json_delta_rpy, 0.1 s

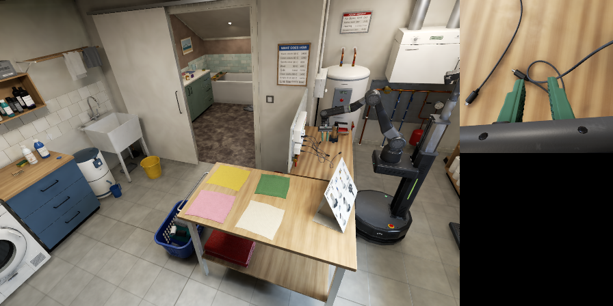R 596 72 147, -13 52 -85, 97 24 0, 27. Base. Camera 601 1948 1252, 37 -74 -56, -92 -39 -9

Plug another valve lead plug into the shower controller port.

{"arm": {"position": {"x": -4.2, "y": 1.0, "z": -14.3}, "rotation": {"roll": 0.0, "pitch": 0.0, "yaw": 7.4}}}
